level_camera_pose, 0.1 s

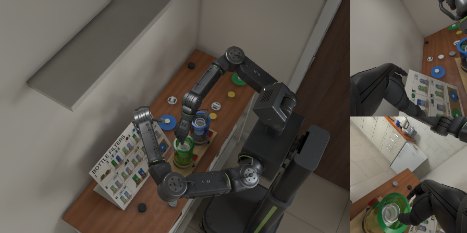R 50 1457 786, 0 100 0, -42 0 -91, 24, tips 12 14 104, 13 64 106, 6 37 62, -8 34 55, -18 32 50. L -120 1371 835, 0 100 0, 11 0 -99, 60, tips 13 10 103, 13 -89 104, 5 -37 63, -8 -34 56, -18 -33 50. Base. Camera 1704, 0 85 53, 100 0 0
R513864447500600500458500409024t500500500i500500500m500500500r500500500l500500500 L470843459500600500511500401060t500500500i500500500m500500500r500500500l500500500 B500500500

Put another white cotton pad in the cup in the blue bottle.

R512864449500600500457500410024r500500499 Lt500500501i501500500m500500499
